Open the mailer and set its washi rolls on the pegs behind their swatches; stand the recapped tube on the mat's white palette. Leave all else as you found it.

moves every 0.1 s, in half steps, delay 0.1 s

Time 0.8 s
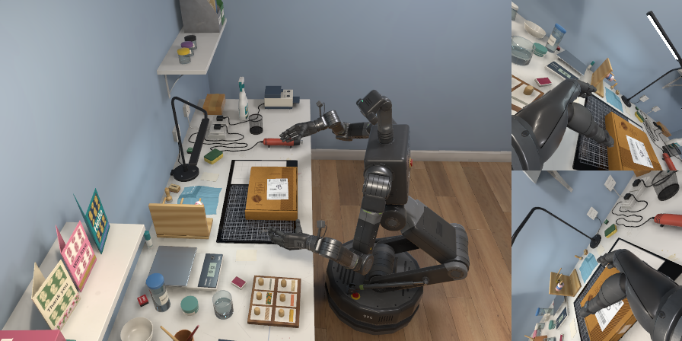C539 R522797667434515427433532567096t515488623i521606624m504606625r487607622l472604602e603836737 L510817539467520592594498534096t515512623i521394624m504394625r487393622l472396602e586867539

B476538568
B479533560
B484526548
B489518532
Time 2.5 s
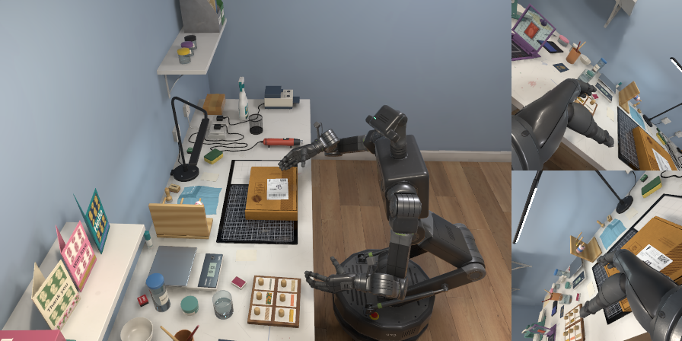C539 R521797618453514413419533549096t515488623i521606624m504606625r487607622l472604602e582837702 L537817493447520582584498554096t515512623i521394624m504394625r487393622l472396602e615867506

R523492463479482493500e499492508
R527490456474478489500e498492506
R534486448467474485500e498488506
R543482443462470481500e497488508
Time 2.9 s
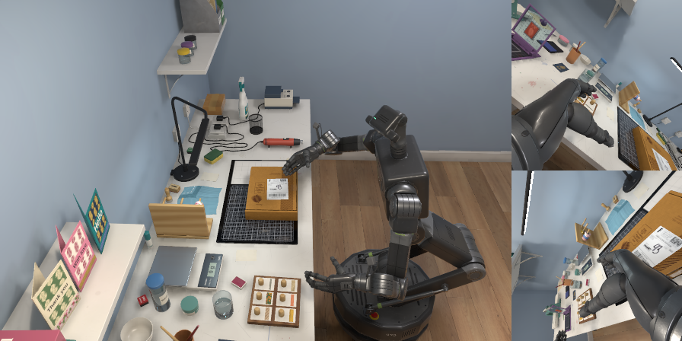C539 R526795610465503406416544532096t515488623i521606624m504606625r487607622l472604602e581835703 L537817493447520582584498554096t515512623i521394624m504394625r487393622l472396602e615867506

R551480441456466475500e497486509
R558476441452464467500e499484510
R563472445446462459500e498482512
R565464450445460452500e498478512
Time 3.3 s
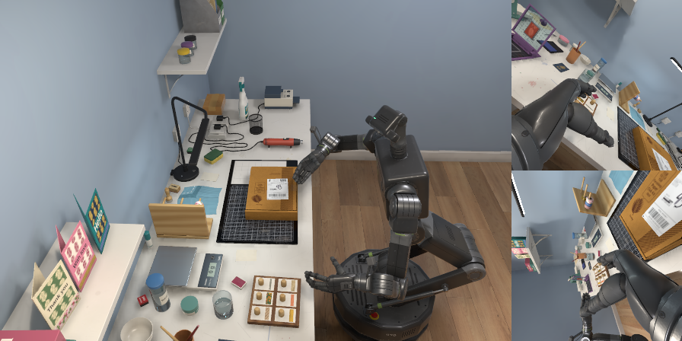C539 R536790598485478404423564497096t515488623i521606624m504606625r487607622l472604602e581833704 L537817493447520582584498554096t515512623i521394624m504394625r487393622l472396602e615868506

R564462460441458442500e497478514
R561454468438458433500e497476514
R553450480436460426500e499476515
R543446491435460417500e499474515
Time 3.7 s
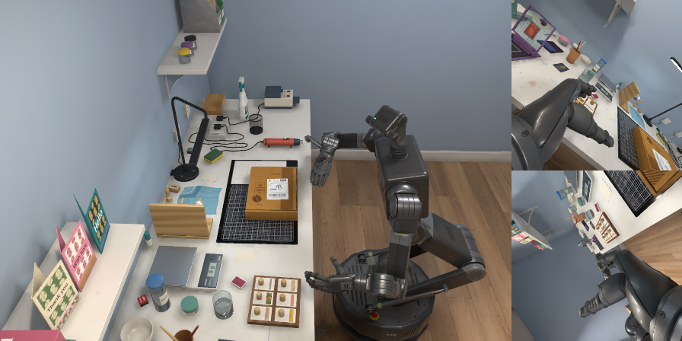C539 R548781591493445417460578451096t515488623i521606624m504606625r487607622l472604602e580829706 L537817493447520582584498554096t515512623i521394624m504394625r487393622l472396602e615868506

R528444503435460411500e499474515
R510446514435462404500e499474515
R490450522433466399500e500474513
R473458529433470397500e501476511
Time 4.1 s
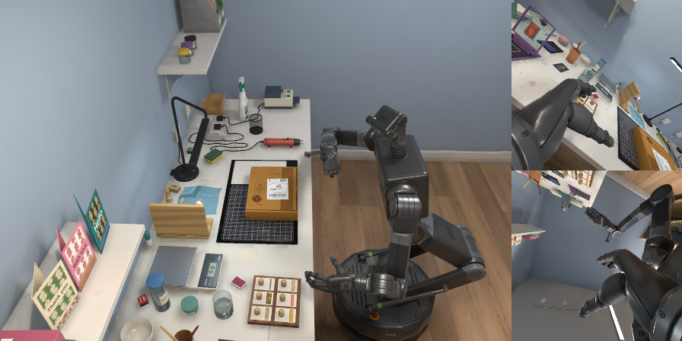C539 R552770592469424443520553418096t515488623i521606624m504606625r487607622l472604602e580824709 L537817493447520582584498554096t515512623i521394624m504394625r487393622l472396602e615867506

R461468535433472397500e499478508
R453478539433476404500e497480508
R448490542434482408500e494480504
R450500542436486415500e495480503
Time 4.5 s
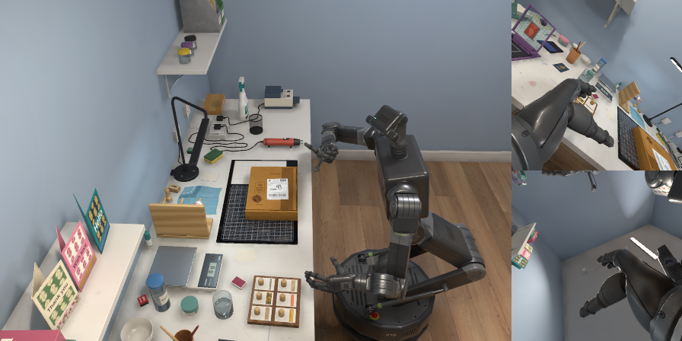C539 R542765600428439466551486415096t515488623i521606624m504606625r487607622l472604602e580819711 L537817493447520582584498554096t515512623i521394624m504394625r487393622l472396602e615867506

R452512543438492422500e493480502
R453524545440496427500e494480500
R453538545443502430500e492482499
R456548549446506435500e492482499
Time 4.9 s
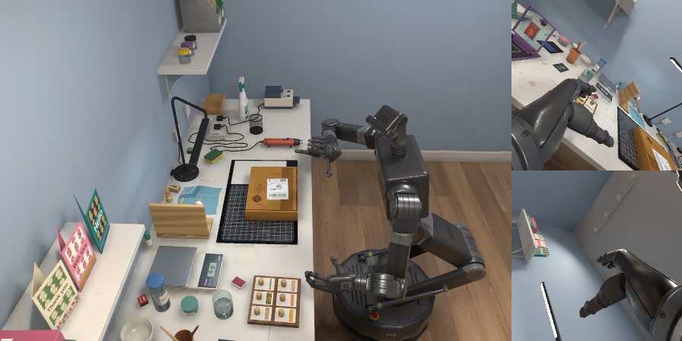C539 R531770609406474480533431436096t515488623i521606624m504606625r487607622l472604602e579815711 L537817493447520582584498554096t515512623i521394624m504394625r487393622l472396602e615867506

R461556548449510438500e492482497
R466562550454514442500e492482497
R473562550458518448500e492482497
R481564551463520454500e494486498
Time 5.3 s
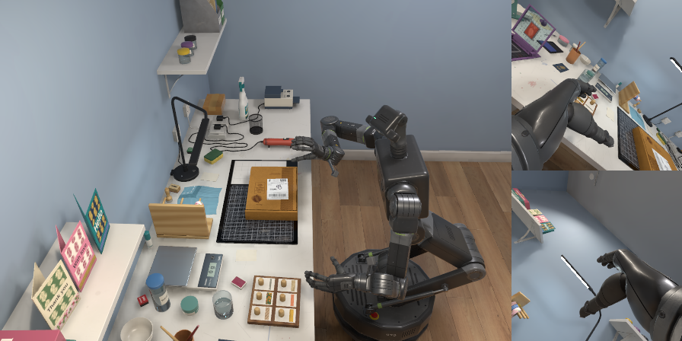C539 R522783619401509490495407463096t515488623i521606624m504606625r487607622l472604602e578811712 L537817493447520582584498554096t515512623i521394624m504394625r487393622l472396602e615867506

R488562549467522459500e492486497
R493558546474522464500e495488496
R498554544477522469500e493488496
R501544540481522475500e495488496
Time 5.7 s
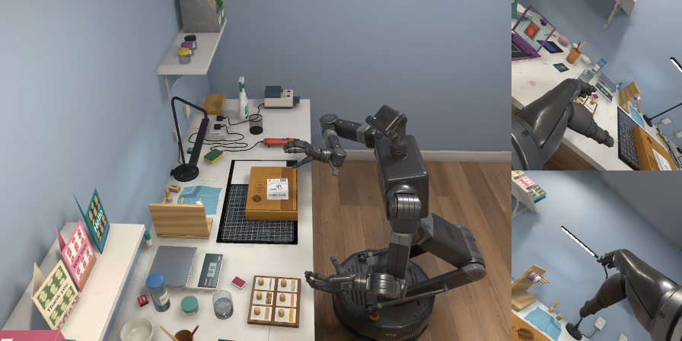C539 R520796628406534499466407486096t515488623i521606624m504606625r487607622l472604602e577809712 L537817493447520582584498554096t515512623i521394624m504394625r487393622l472396602e615868506

R505540535484520478500e495490496
R505528529489516484500e497492497
R505524523492512487500e496494499
R503516516494510492500e494496498
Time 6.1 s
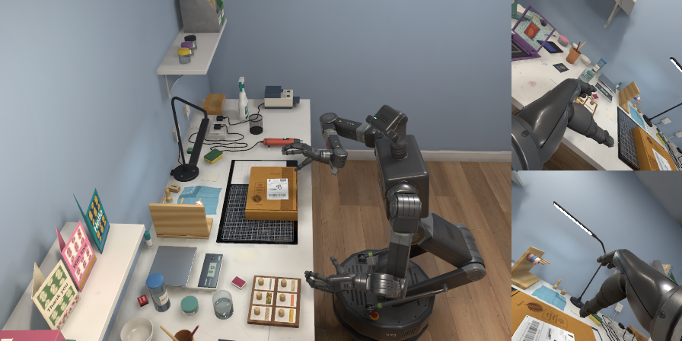C539 R521804635412547505453412501096t515488623i521606624m504606625r487607622l472604602e576807712 L537817493447520582584498554096t515512623i521394624m504394625r487393622l472396602e615867506

R503508509
hold
hold
R501498503
hold
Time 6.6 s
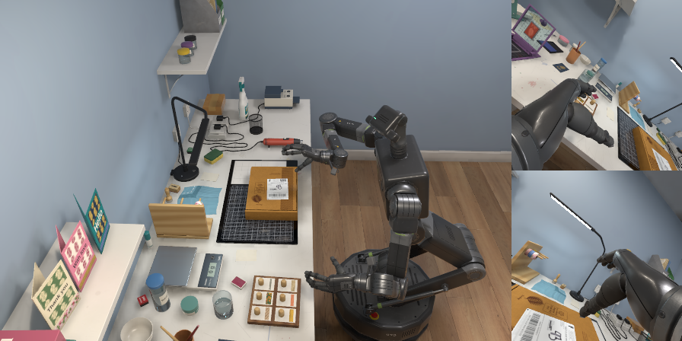C539 R521806637413550507451413504096t515488623i521606624m504606625r487607622l472604602e576806711 L537817493447520582584498554096t515512623i521394624m504394625r487393622l472396602e615867506

hold
hold
hold
R503496503
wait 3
R502504501 L477500524491500503500
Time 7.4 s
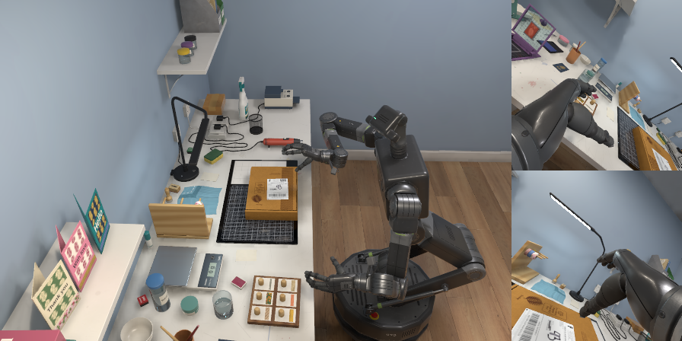C539 R521806637413550507451413504096t515488623i521606624m504606625r487607622l472604602e576806712 L537817493447520582584498554096t515512623i521394624m504394625r487393622l472396602e615867506

R502508501 L448502548479502506500
R500514500 L417506576468502506500
R499516502 L403506588463500509500
R502518501 L398506601463500509500e447502531
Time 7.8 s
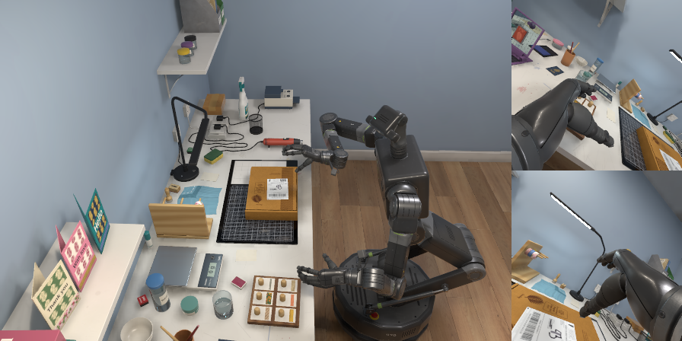C539 R521807637413549508451413504096t515488623i521606624m504606625r487607622l472604602e576807712 L529818500447529580584507553096t515512623i521394624m504394625r487393622l472396602e611868508

R501520503 L402504608465500509500
R502522501499500497500 L410502617468502508500
R502524501 L420500625470502509500
R504524499 L433498629470500509500
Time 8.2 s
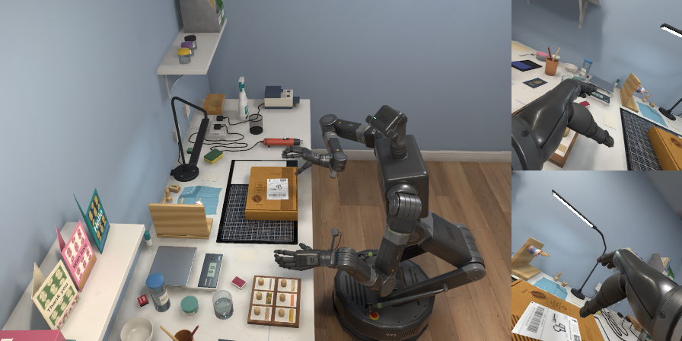C539 R521812637414550508450413504096t515488623i521606624m504606625r487607622l472604602e577810712 L509820521446544572584523549096t515512623i521394624m504394625r487393622l472396602e601868514

R504526499e503510499 L441496636470500509500e446500566
R504526501 L454494643470500509500e450496561
R502522501 L465494647470500509500e456490538
R502522501 L482496648468500508500e461486516
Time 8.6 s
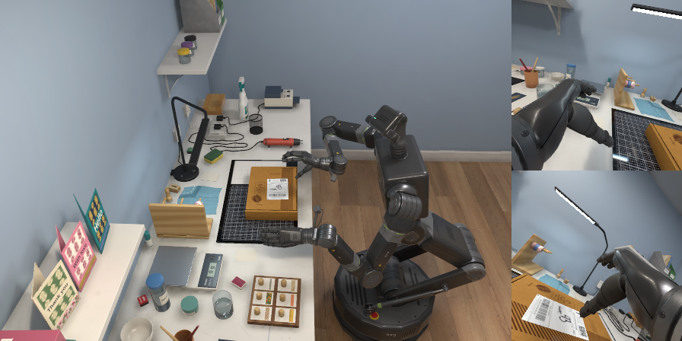C539 R521817637414550507450414504096t515488623i521606624m504606625r487607622l472604602e578812711 L496821547444555562583537542096t515512623i521394624m504394625r487393622l472396602e591867524

R503518499 L495498646468502508500e459482516
R503516499 L508506646465502509500e458480518
R501514498 L517518639465502509500e461480516
R500512500 L522526615468502508500e468482506
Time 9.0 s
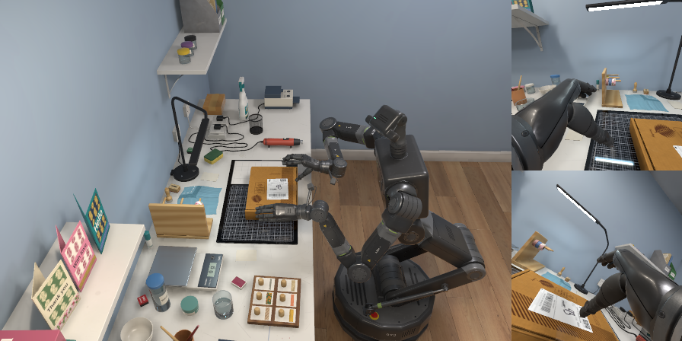C539 R521821637414551507450414505096t515488623i521606624m504606625r487607622l472604602e578814711 L494821575441564549581550531096t515512623i521394624m504394625r487393622l472396602e583864528

R503510499 L524528586475502506500e479488506
R503504499 L517518544486502504500
L508508515
hold
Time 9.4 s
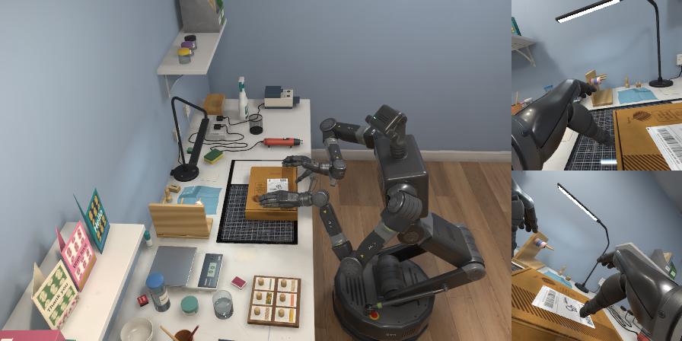C539 R521824637414551507450414505096t515488623i521606624m504606625r487607622l472604602e579816711 L498827593438569538578558521096t515512623i521394624m504394625r487393622l472396602e578862530

hold
L503498499500500500500
L503498499
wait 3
L503496497
R501498496
hold
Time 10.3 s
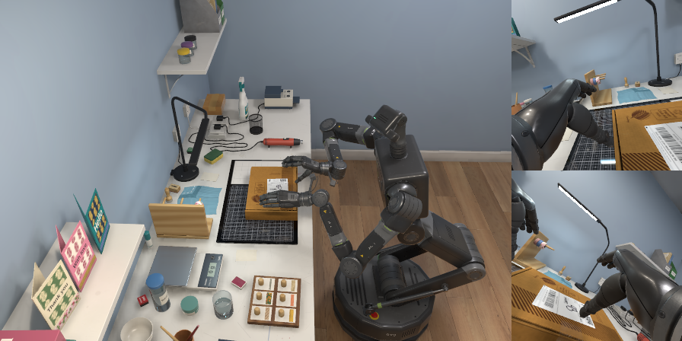C539 R521824637414551507450414505096t515488623i521606624m504606625r487607622l472604602e578816711 L498827593439569538579558521096t515512623i521394624m504394625r487393622l472396602e578862530

L501498498
hold
hold
R499522504 L506528502
R493546508501500503500 L509554503
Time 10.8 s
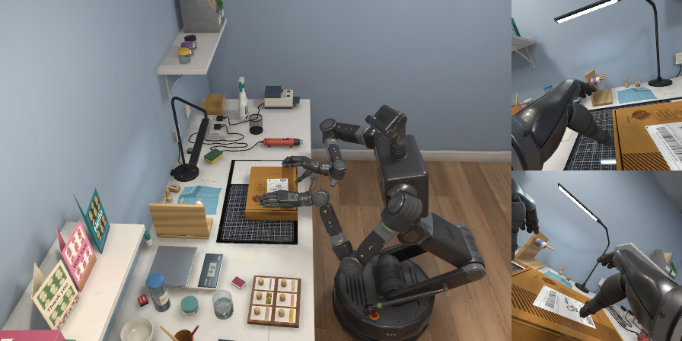C539 R521824636414551507450414505096t515488623i521606624m504606625r487607622l472604602e578816711 L498827593439569538579558521096t515512623i521394624m504394625r487393622l472396602e578862530

R493550508 L509560503
R497528503 L504534501
R501516498 L500520500
R503512499e497500497 L501514498
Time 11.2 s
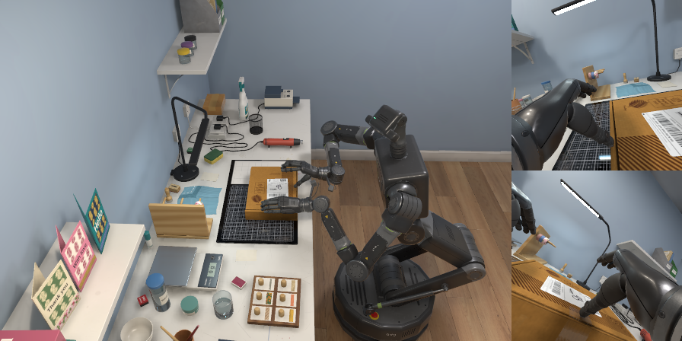C539 R520832638413550507451413504096t515488623i521606624m504606625r487607622l472604602e581820712 L499836593438569538578559521096t515512623i521394624m504394625r487393622l472396602e585865529

Re496498499
R498506499t501496499
Lt498504499
Rt501494498 Lt497504498
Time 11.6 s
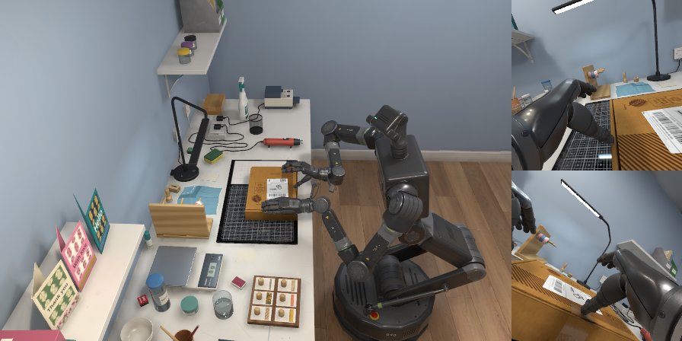C539 R520833638414550507451413504096t514492624i521606624m504606625r487607622l472604602e580819711 L499837593439569538579558521096t517509624i521394624m504394625r487393622l472396602e585866528

Rt502493498 Lt497505498
Rt502492497 Lt496506498
R501502498t502491497
R504500499t502490497 Lt496506498
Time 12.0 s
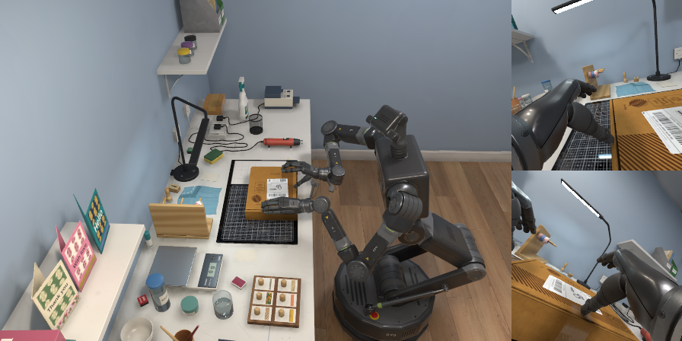C539 R520832638414550507450413504096t514492624i521606624m504606625r487607622l472604602e580819711 L499837593439569538579558521096t517510624i521394624m504394625r487393622l472396602e585866528

R507500498 Lt495507497
R509502499t502489496
R509502497
Rt501489496 Lt495507497
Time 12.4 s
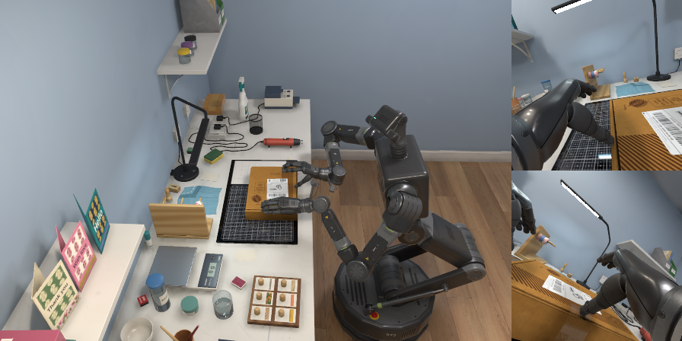C539 R521832638413549507451413504096t516491624i521606624m504606625r487607622l472604602e581820711 L499836593439569538579558521096t516511624i521394624m504394625r487393622l472396602e585865528

R501502498
R496502499t501492497 Lt494508497
R494502500t500492497
R492502499 L500510500
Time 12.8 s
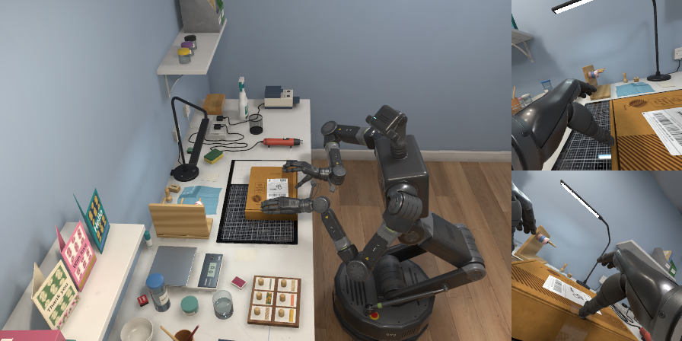C539 R521832638413549507451413504096t516487623i521606624m504606625r487607622l472604602e581820711 L499836593439569538579558521096t516511623i521394624m504394625r487393622l472396602e585866529

R487502500
R487502500t499495498 Lt494508496
R487500500
R489500502t500498499 Lt494509496
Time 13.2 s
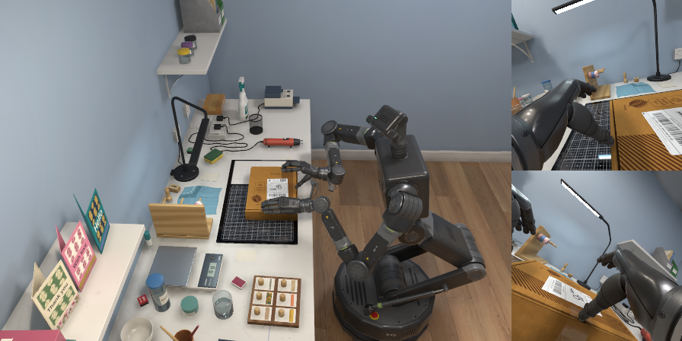C539 R520832638414550507450414504096t515483621i521606624m504606625r487607622l472604602e580819711 L499836593439569538579558521096t515511623i521394624m504394625r487393622l472396602e585866529

R491498501t500501500
R493494502
R496488501t500504502 Lt494509496
R497480501500500500500t500505502
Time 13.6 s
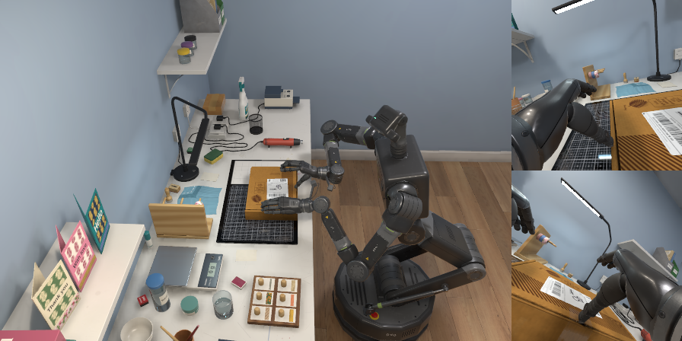C539 R519831638414551507450414504096t515480620i521606624m504606625r487607622l472604602e580819712 L499836593439569538579558521096t515512623i521394624m504394625r487393622l472396602e585866529

R498470499t499508503 Lt495509496
R494460500t499509503e491474501
R492452499500500500500t499510504
R491454501t499511504
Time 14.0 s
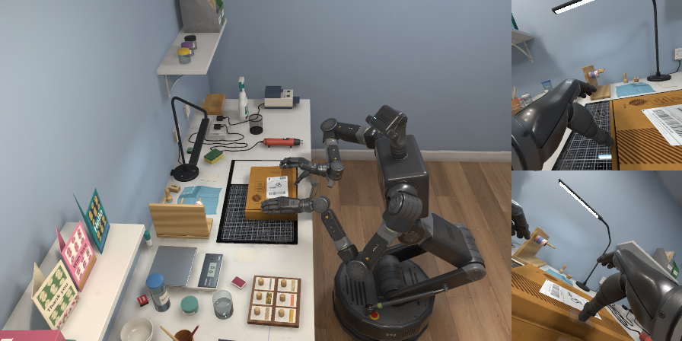C539 R518825638415551507449414505096t515482620i521606624m504606625r487607622l472604602e579816712 L499836593439569538579558521096t515512623i521394624m504394625r487393622l472396602e585866529

R494470500t500511504
Rt501507502
hold
Rt502505501
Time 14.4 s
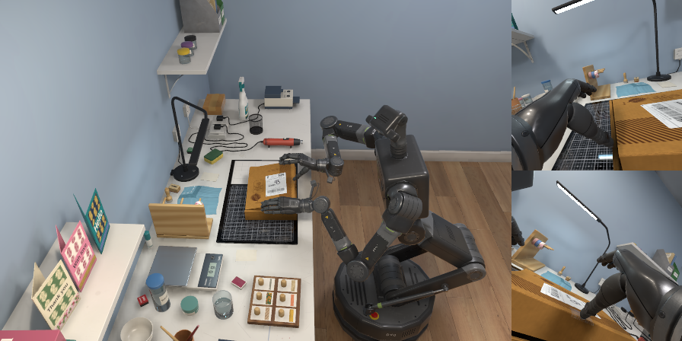C539 R518820638415552507448415504096t513486622i521606624m504606625r487607622l472604602e579813712 L499836593439569538579558521096t514513623i521394624m504394625r487393622l472396602e585866529

Rt502506502 Lt496508497
hold
Rt503506502
R500500500t503507502
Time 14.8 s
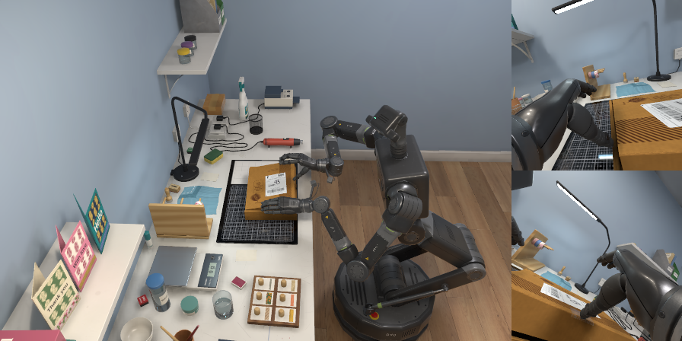C539 R518820638415552507448415504096t513486622i521606624m504606625r487607622l472604602e579813712 L499836593439569538579558521096t514513623i521394624m504394625r487393622l472396602e585866529

R518500498 Lt497507497
R533504496499498502500t503507502
R533518496500498500500t502502501
R520528498t499497499e506514500
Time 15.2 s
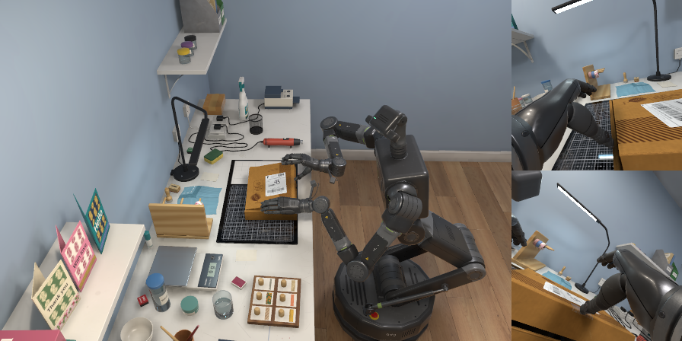C539 R522821637415552506448414504096t516493624i521606624m504606625r487607622l472604602e579814712 L499836593439569538579558521096t515513623i521394624m504394625r487393622l472396602e585866528

R500524500t499495499e501506498
R487510502 Lt497506497
R480502502
R483494501
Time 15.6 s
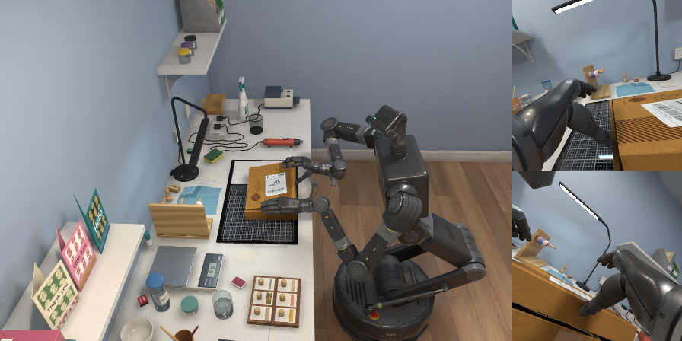C539 R521825638415552506448415504096t515488623i521606624m504606625r487607622l472604602e580815713 L499837593439569538579558521096t515513623i521394624m504394625r487393622l472396602e585866528

R487482500
R490466499
R483444501501500498500e491464501
R475424500499500496500t500503501e487452502
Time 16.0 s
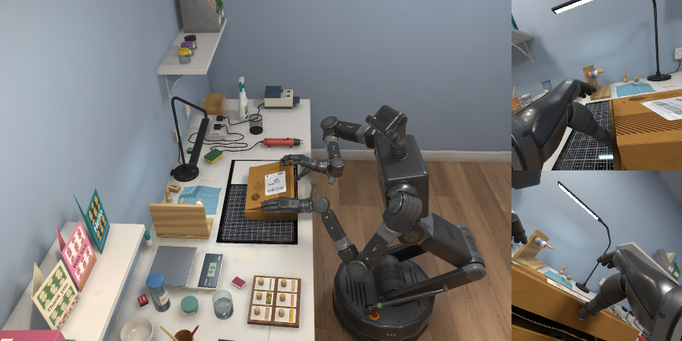C539 R519821638415552506448415504096t515485622i521606624m504606625r487607622l472604602e579814713 L499837593439569538579558521096t515512623i521394624m504394625r487393622l472396602e585866528

R466414501499500496500t500504501e487446502
R461418502t500505502e489450501
R454422504501500498500e490452499 Lt496508496
R448426504501500496500e491456497 Lt496509496
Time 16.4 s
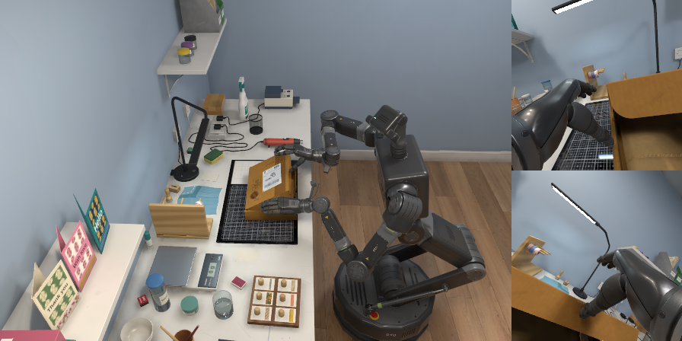C539 R512806638417555506445416504096t515486622i521606624m504606625r487607622l472604602e577804713 L499837593439569538579558521096t515512623i521394624m504394625r487393622l472396602e585865528

R440432503499500496500t500504501e488460492
R435436504499500497500e489464490
R430442506499500497500t500504501e487470487 Lt496508496
R426448507501500498500e486476487
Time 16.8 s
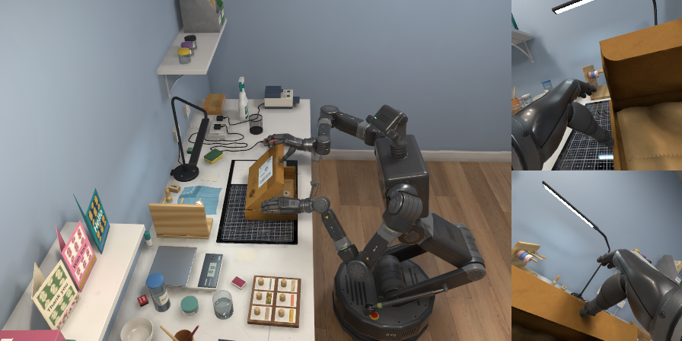C539 R501792639419558506442419504096t515488623i521606624m504606625r487607622l472604602e575795712 L499837593439569538579558521096t515513623i521394624m504394625r487393622l472396602e585865528

R422454505501500498500e483474482
R418460506501500498500t500502501
R413466507501500498500
R413474507501500498500t499500500 Lt497507497
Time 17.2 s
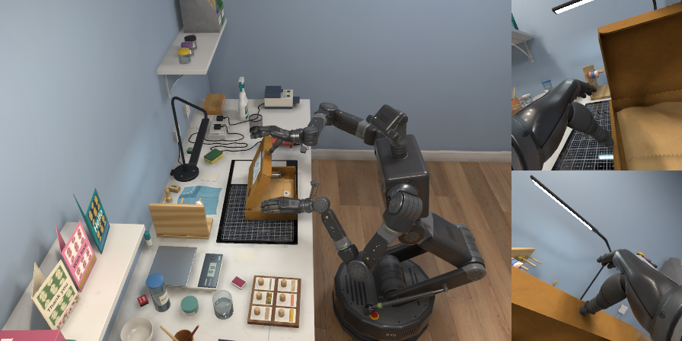C539 R486782640421561506439421505096t516491624i521606624m504606625r487607622l472604602e572789708 L499837593439569538579558521096t515513622i521394624m504394625r487393622l472396602e586865528

R411482506501500498500t499499499
R411488508t499497499e474490466
R409494507501500498500t498496498e474490464
R409500507t498494498e472494459
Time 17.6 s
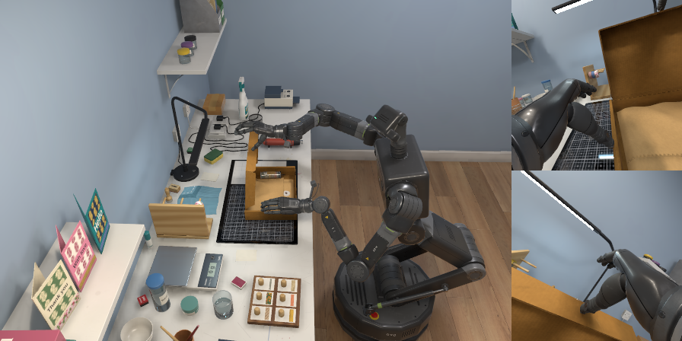C539 R469777641422563505438422505096t516493624i521606624m504606625r487607622l472604602e567787702 L499837593439569538579558521096t515513622i521394624m504394625r487393622l472396602e585865528

R409506507501500498500t498493497e468498451 Lt496506497
R411510508501500498500e469500449
R408516509501500496500t498494498e469502443
R411524508e470504439
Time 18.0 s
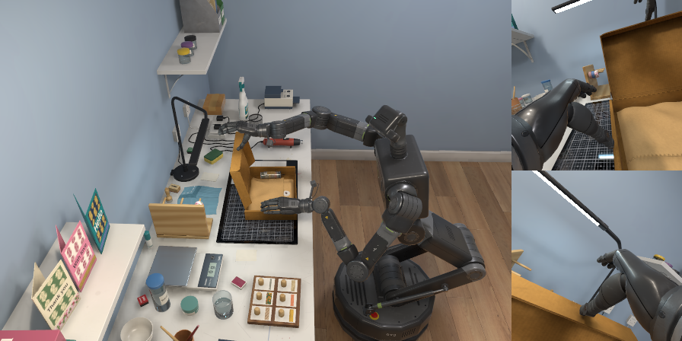C539 R451778643424565505435424505096t516490623i521606624m504606625r487607622l472604602e561785693 L499837593439569538579558521096t515514622i521394624m504394625r487393622l472396602e585865528

R413532507503502499500t498498499 Lt496505497
R420536507501502498500t498499499
R437534504501500498500t498501500
R456524504501500498500t499502500
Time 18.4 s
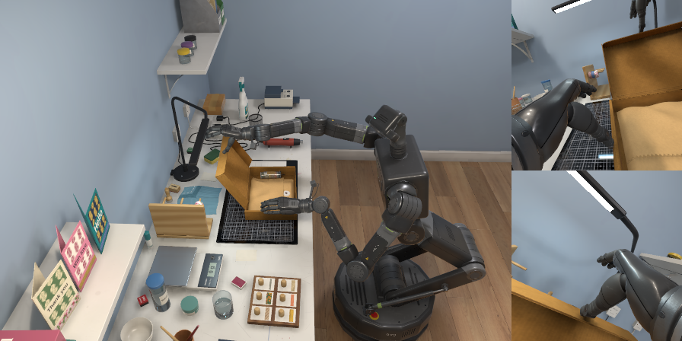C539 R434783644426567505433426506096t515490622i521606624m504606625r487607622l472604602e555785680 L499837593439569538579558521096t515513622i521394624m504394625r487393622l472396602e585865529

R478504501t500503501 Lt496504498
R494484500t501500501 L502504501
R509464499501500503500t501497501 L502492501t496503498
R523454499501500503500t501496500 L501474498
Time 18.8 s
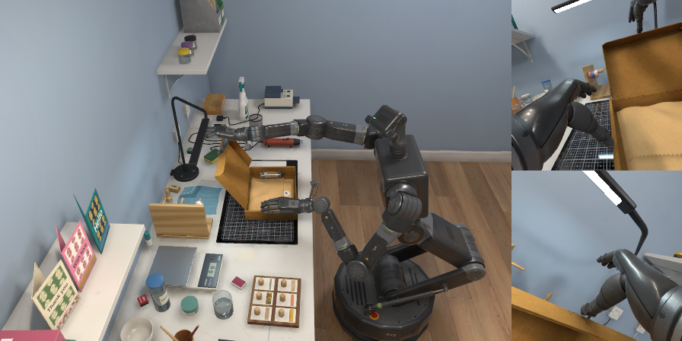C539 R430783645426567506433426505096t515491623i521606624m504606625r487607622l472604602e553785673 L499837593439570538579558521096t515513622i521394624m504394625r487393622l472396602e585865529

R547448497501500504500 L501452485t498501499e472482490
R565452496 L502444475t502497502
R550472496e518488542 L501462477t503496503
L501484490t503497502
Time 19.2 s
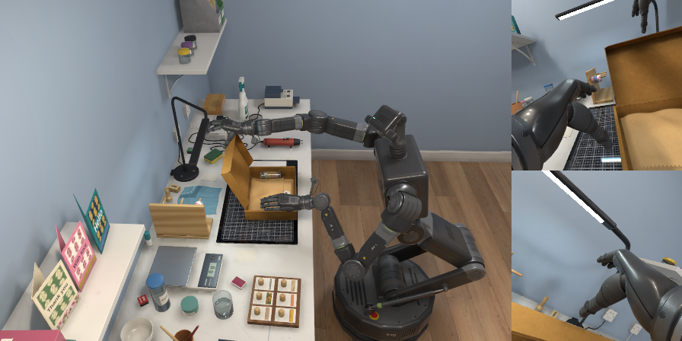C539 R439774644425566506435424505096t515488623i521606624m504606625r487607622l472604602e555782680 L499829590439569538579558521096t513514622i521394624m504394625r487393622l472396602e581863527

R503500499
R501500498500500500500 L500498500
hold
hold
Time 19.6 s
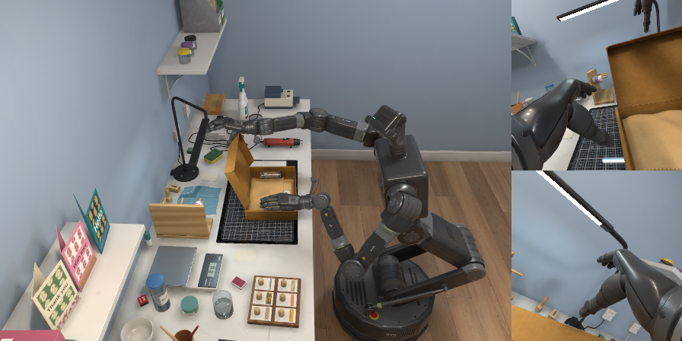C539 R440774644425566506435424505096t515488623i521606624m504606625r487607622l472604602e556781682 L498828589439569538579558521096t515512623i521394624m504394625r487393622l472396602e580862527

hold
hold
hold
R500500500
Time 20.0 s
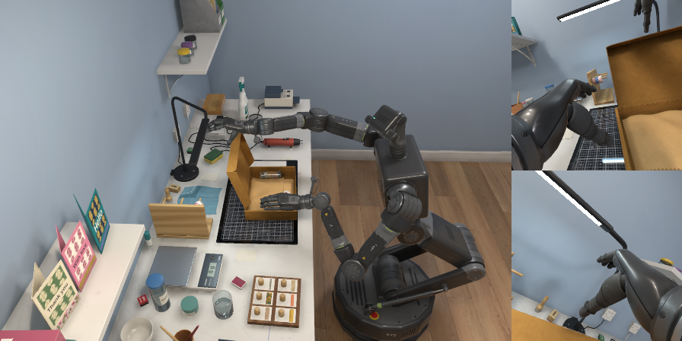C539 R440774644425566506435424505096t515488623i521606624m504606625r487607622l472604602e556781682 L499828589439569538579558521096t515512623i521394624m504394625r487393622l472396602e580862527

hold
hold
hold
hold
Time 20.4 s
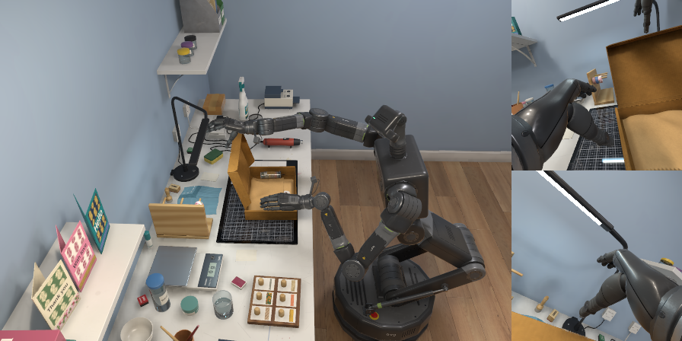C539 R440774644425566506435425505096t515488623i521606624m504606625r487607622l472604602e556781682 L499828589439569538579558521096t515512623i521394624m504394625r487393622l472396602e580862527

hold
hold
hold
hold
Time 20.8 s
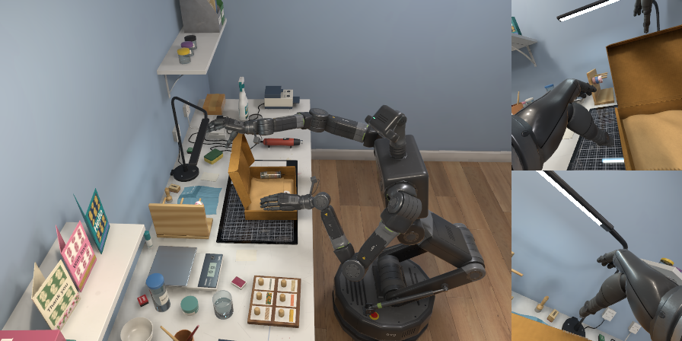C539 R440774644425566506435424505096t515488623i521606624m504606625r487607622l472604602e556781682 L499828589439569538579558521096t515512623i521394624m504394625r487393622l472396602e580862527

hold
hold
hold
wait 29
R535496497 L500500487502504494500
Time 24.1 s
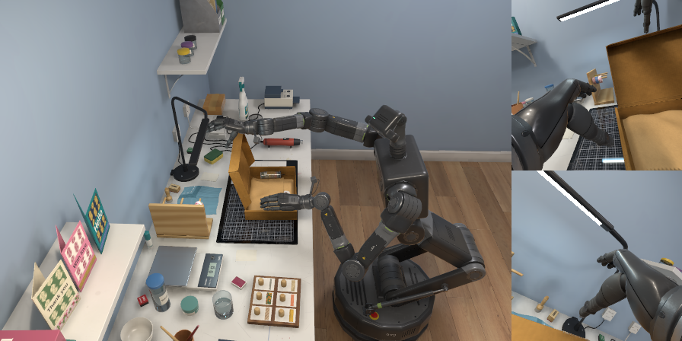C539 R440774644425566506435424505096t515488623i521606624m504606625r487607622l472604602e556781682 L499828589439569538579558521096t515512623i521394624m504394625r487393622l472396602e580862527

R567494495501500503500 L498500474505508491500
R606490493501500504500 L498500463506510487500
R627492494501500504500e541504577 L498502461507510485500
R637506502503500497500e548498577 L498504457508510482500
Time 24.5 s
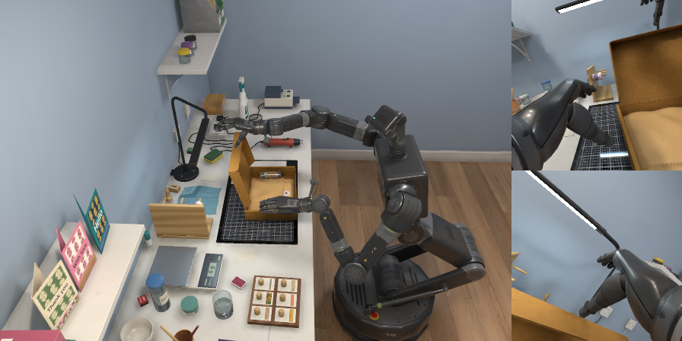C539 R454773643423564506436423505096t515488623i521606624m504606625r487607622l472604602e560782690 L498829585445572543583552518096t515512623i521394624m504394625r487393622l472396602e580861522

R628526514506502487500e548496569 L498504455508510482500
R600550528511504474500 L500504456508512484500
R568566538515504467500 L502504456508512484500
R542574544517506463500 L505506455508510484500
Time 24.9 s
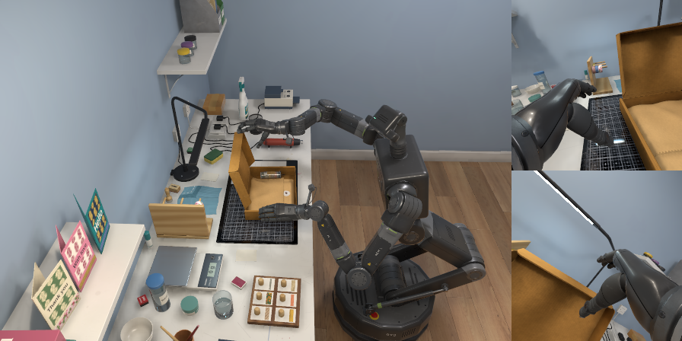C539 R476779646430570511429429502096t515488623i521606624m504606625r487607622l472604602e569782704 L498830577457575551590541514096t515512623i521394624m504394625r487393622l472396602e580858513

R534576543515506463500 L507506454508510482500
R531576544515506461500e516498516 L509504454508512484500
R532574543515506463500e513498513 L509504454508512484500
R531574544515506463500e513498513 L511504455508510484500
